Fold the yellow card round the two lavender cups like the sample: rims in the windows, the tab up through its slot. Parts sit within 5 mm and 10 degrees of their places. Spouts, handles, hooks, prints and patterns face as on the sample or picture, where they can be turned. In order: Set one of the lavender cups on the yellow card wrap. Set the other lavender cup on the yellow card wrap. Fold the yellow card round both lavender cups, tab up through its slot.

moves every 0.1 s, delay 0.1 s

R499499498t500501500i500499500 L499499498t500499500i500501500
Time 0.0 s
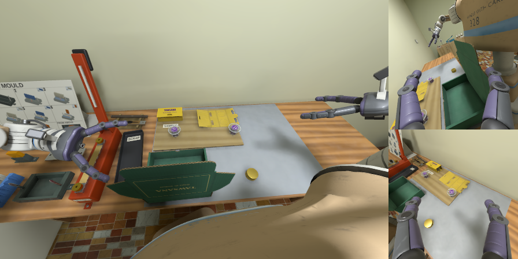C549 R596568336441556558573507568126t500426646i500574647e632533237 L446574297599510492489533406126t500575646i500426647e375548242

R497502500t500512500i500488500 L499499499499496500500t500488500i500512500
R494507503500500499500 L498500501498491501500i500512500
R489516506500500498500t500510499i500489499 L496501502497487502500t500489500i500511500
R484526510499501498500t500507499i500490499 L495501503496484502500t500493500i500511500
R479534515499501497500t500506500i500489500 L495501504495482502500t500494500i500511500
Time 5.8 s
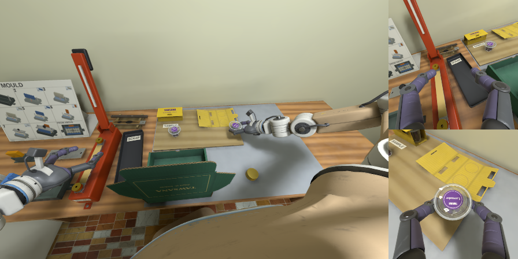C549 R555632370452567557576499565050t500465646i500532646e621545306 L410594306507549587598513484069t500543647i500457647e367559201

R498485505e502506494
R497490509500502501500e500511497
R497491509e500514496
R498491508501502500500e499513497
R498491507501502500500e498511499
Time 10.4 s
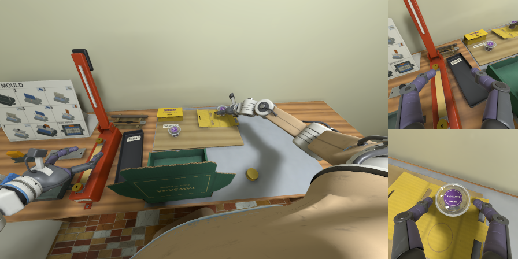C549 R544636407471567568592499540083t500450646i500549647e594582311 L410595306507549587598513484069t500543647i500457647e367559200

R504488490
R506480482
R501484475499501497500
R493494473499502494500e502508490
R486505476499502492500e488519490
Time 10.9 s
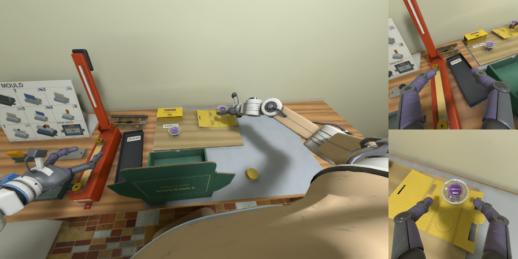C549 R544630397474569568592496539083t500450646i500549647e600582306 L410595306507549587598514484069t500543647i500457647e367559201

R483512480498502491500e482521493
R486512486499502493500
R491508490499502496500
R496503494
R499500497500500499500
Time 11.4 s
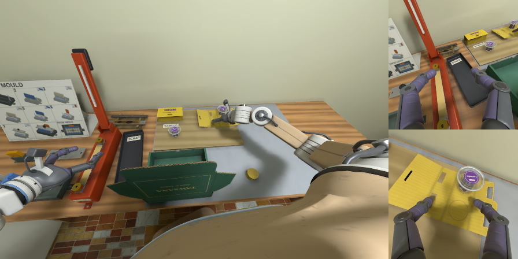C549 R539635391484572567592487536083t500450646i500549647e595588304 L410594306507549587598513484069t500543647i500457647e367559201

hold
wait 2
R500499499
R500500499
R501505500
R502509500500500501500
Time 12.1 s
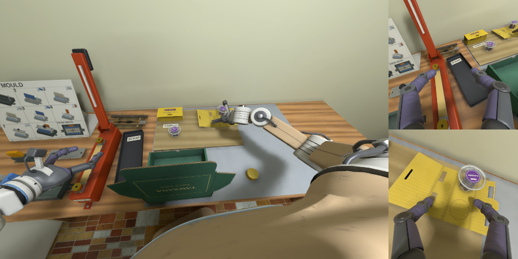C549 R539636391484572567592486536083t500450646i500549647e595588304 L410594306507549587598513484069t500543647i500457647e367559201

R501510499
R501508499
R499504496
R497502493
R495501491499499499500
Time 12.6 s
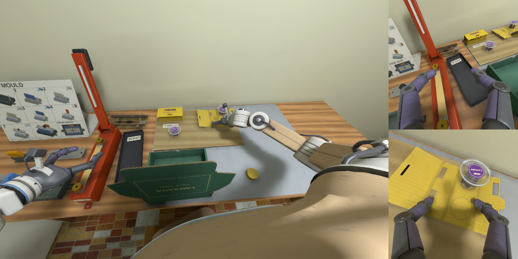C549 R539640390483572568593488536082t500451646i500549647e595589303 L410594306507549587598513484069t500543647i500457647e367559201

R494501489498498498500
R493501487498498498500
R492501485497498499500t500497500
R489501481496497498500
R487501478496497498500t500496499
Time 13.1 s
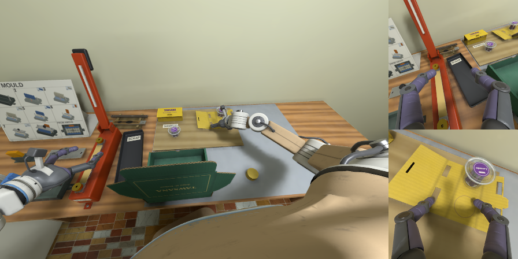C549 R534640383482575564591488539080t500453646i500549647e594591301 L410594306507549587598513484069t500543647i500457647e367559201

R486501476496497498500t500495499e490511491
R486501475496496498500e485515487
R485501475496496498500t500495500e483516486
R485501476496497497500e481515486
R485500476496497497500e478515486
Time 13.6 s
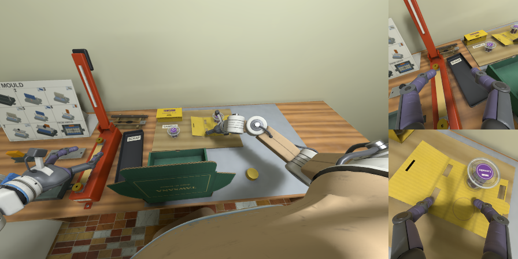C549 R526640371480579558589489545083t500450646i500549647e587598295 L410595306507549587598513484069t500543647i500457647e367559201

R486501476496497498500
R487501478496497498500
R489501481497497498500
R492501485498498498500
R495501489498498498500t500497501
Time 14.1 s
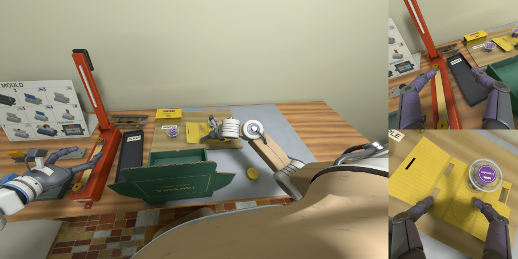C549 R520641361479583552587491549083t500450646i500549647e578603289 L410595306507549587598513484069t500543647i500457647e367559201

R498501494
Rt500497501
Rt500497500
R501501498
hold
Rt500496500
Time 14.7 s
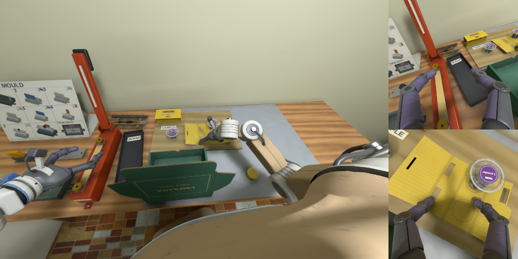C549 R519640360479584551586491550082t500451646i500549647e576604288 L410595306507549587598513484069t500543647i500457647e367559201

R501500498
R500496499
R500491500501500500500
R501482502504502504500t500499500
R501476502506503507500t500502500
R502477501506502507500t500503500e499504490
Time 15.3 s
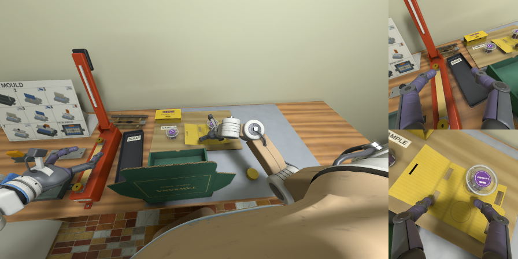C549 R519634361476580555588493548085t500448646i500549647e574605285 L410595306507549587598513484069t500543647i500457647e367559201

R502482501504502506500e497503491
R501490501502501504500e499501496
Re502500500
hold
R501498499
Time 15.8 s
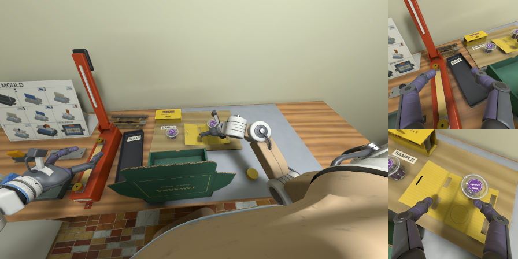C549 R519630361472577558589497546083t500450646i500549647e573606282 L410595306507549587598513484069t500543647i500457647e367559201

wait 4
R501499500
hold
hold
hold
R495497499501497500500
R488495498501492501500
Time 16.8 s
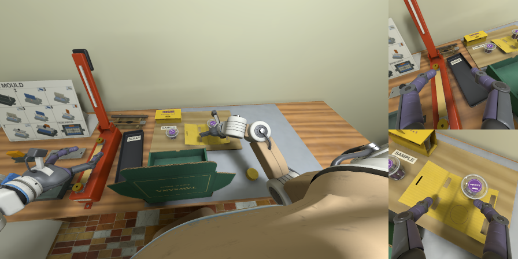C549 R519630361472577558589497546083t500450646i500549647e573606282 L410595306507549587598513484069t500543647i500457647e367559201

R480493498501487502500
R475492497500484502500
R472490497501483502500
R472490497501482502500e489492524
R472491497500482502500e504489530
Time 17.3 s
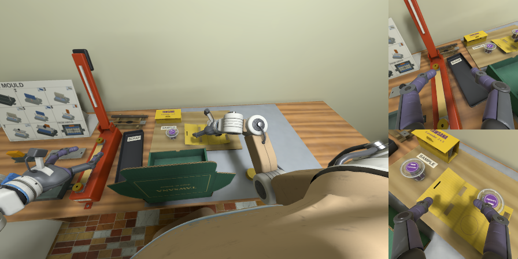C549 R506626360455574550573498568083t500450646i500549647e561605288 L410595306507549587598513484069t500543647i500457647e368559201

R473492498500482503500e510486531
R472492498500482503500e511486529
R471494498500482503500e509485528
R469500500501483502500e503486523
R469507502501486502500e494490515
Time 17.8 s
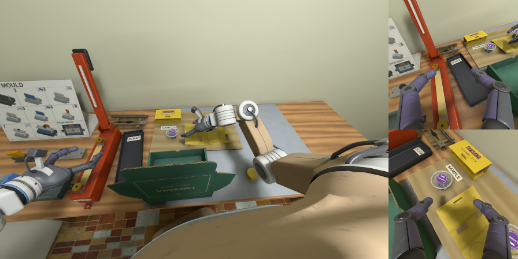C549 R489623358439572533548500588083t500450646i500549647e564598302 L410595306507549587598513484069t500543647i500457647e367559201

R472515504500491502500
R478519505500495502500
R485517505501498501500
R491513503
R497507501
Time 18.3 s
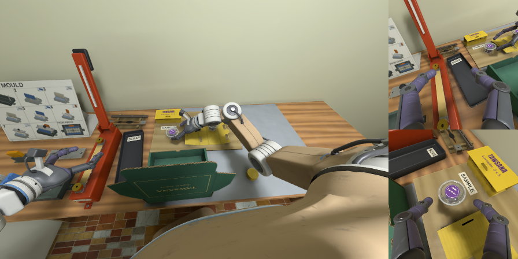C549 R477631360434571525536501593083t500450646i500549647e560596304 L410595306507549587598513484069t500543647i500457647e368559201

R500502500
hold
R501498500500500500500
hold
hold
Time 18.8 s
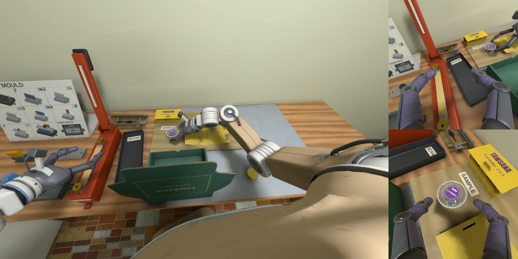C549 R476633361434571525536500593083t500450646i500549647e559597304 L410595306507549587598513484069t500543647i500457647e367559201

R498502500t500504500i500495500
R494506501
R492507501
R492507501t500502500i500495500
R493506502i500495500
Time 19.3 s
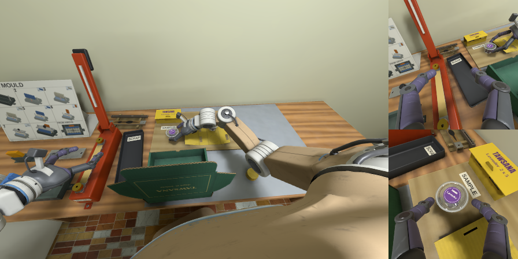C549 R473635361434571525536500593075t500454646i500545647e558596304 L410595306507549587598513484069t500543647i500457647e367559201

R495505502i500495500
Rt500497500i500495500
R500500499i500495500
R501499499i500495500
Ri500495500
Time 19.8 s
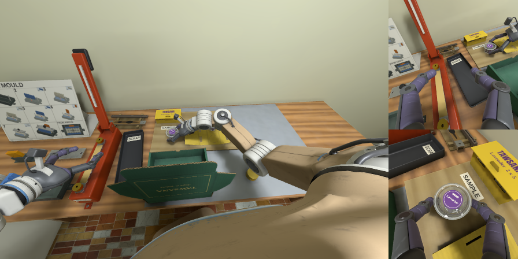C549 R471638362434571525536500593069t500452646i500538647e556596304 L410595306507549587598513484069t500543647i500457647e368559201

Ri500495500
Ri500495500
Ri500495500
Ri500495500
Ri500494500
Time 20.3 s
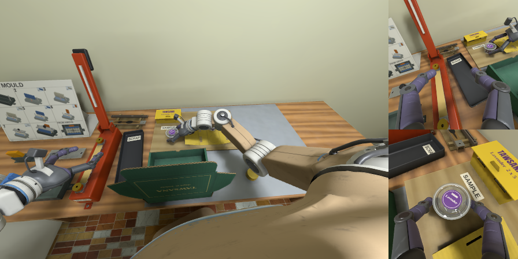C549 R471638362434571525536500593063t500452646i500531647e556596304 L410595306507549587598513484069t500543647i500457647e368559201

Ri500494500
Ri500494500
Ri500494500
Ri500494500
Ri500494500
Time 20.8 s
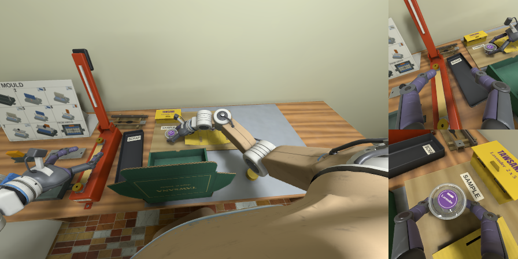C549 R471638362434571525536500593056t500452646i500524647e556596304 L410595306507549587598513484069t500543647i500457647e368559201

Rt500504500i500496499
Rt500509500i500492497
Ri500491496
Rt500509499i500489496
R501497499i500488496
